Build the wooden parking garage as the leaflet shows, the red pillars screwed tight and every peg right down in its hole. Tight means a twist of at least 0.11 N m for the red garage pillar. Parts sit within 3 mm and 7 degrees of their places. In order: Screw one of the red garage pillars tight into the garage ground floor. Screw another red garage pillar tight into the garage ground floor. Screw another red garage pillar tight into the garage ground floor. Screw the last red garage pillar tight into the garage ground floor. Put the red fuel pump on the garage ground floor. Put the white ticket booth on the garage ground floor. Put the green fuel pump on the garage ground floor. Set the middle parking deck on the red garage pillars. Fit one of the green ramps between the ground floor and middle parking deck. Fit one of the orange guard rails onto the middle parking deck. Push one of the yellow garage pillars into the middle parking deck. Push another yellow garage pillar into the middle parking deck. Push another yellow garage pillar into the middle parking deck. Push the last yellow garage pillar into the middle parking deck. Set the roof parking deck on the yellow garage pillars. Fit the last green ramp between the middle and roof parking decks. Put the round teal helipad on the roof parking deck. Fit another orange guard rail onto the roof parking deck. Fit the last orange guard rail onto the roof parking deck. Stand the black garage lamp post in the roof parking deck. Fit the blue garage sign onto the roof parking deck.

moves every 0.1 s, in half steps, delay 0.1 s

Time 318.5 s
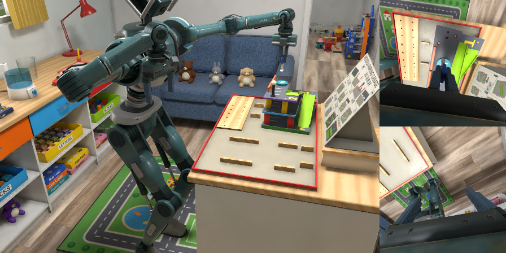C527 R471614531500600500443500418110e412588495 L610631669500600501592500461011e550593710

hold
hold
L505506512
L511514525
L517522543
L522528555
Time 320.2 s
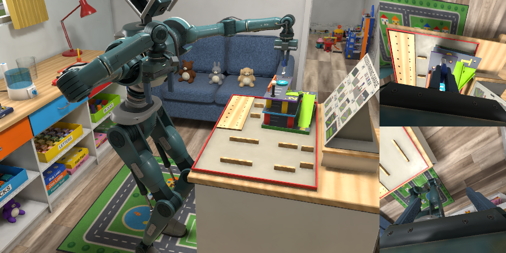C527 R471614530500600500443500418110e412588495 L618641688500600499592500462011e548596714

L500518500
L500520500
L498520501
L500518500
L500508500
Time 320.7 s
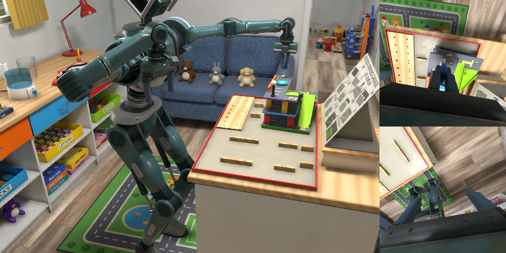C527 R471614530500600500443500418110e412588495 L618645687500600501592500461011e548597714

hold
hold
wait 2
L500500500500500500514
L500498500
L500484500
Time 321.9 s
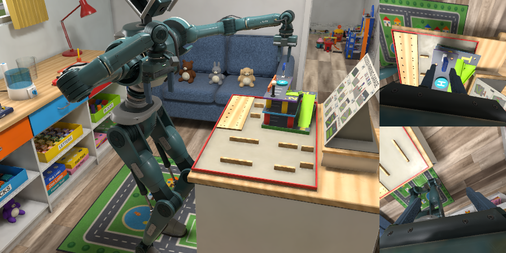C527 R471614530500600500443500418110e412588495 L615634687500600500591500459038e548594715

L410462486500522500500
L391470482500526500500
L384474480498528501500
L381476479500528503500
L381476479500528503500
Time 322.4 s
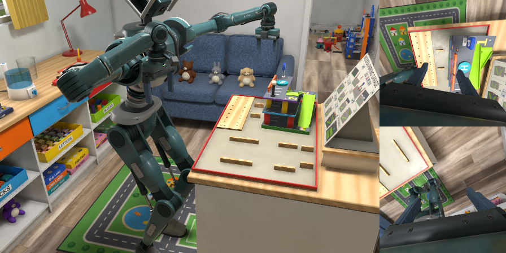C527 R471614531500600500443500418110e412588495 L590624682501600500580499440070e537593728

L381476479500528503500
L381476479500528503500
L381474479500528503500
L381474479498528501500
L384476480498528501500
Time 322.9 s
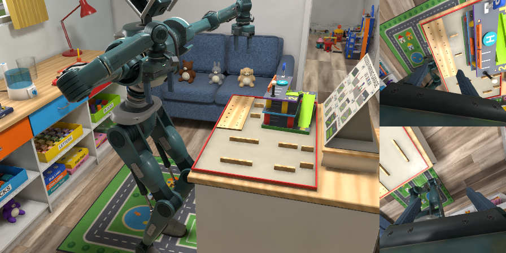C527 R471614530500600500443500418110e412588495 L559617677500600500562500422070e526592737

L395480481500526503500
L411482484500522503500
L433486488500516503500
L454490492500512503500
L478496495
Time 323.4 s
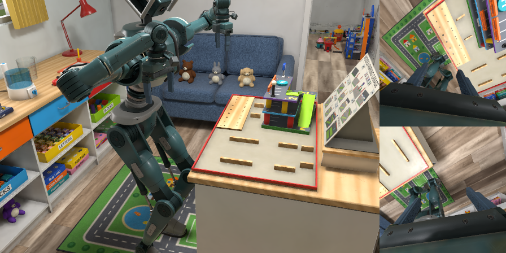C527 R471614531500600500443500418110e412588495 L535612673500600500545500411070e523591739

L493498498
hold
hold
hold
hold
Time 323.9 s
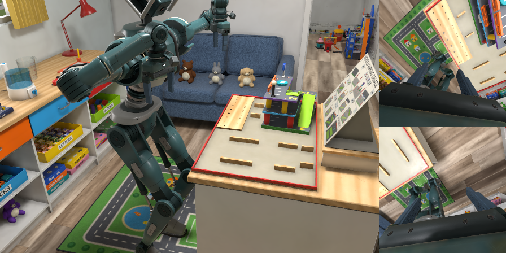C527 R471614530500600500443500418110e412588495 L534612673500600500545500410070e523591739

hold
hold
hold
hold
hold
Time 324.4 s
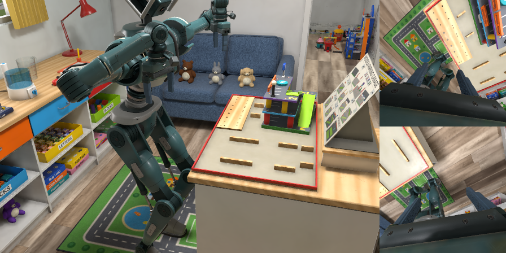C527 R471614530500600500443500418110e412588495 L534612673499600500545500410070e523591739

done
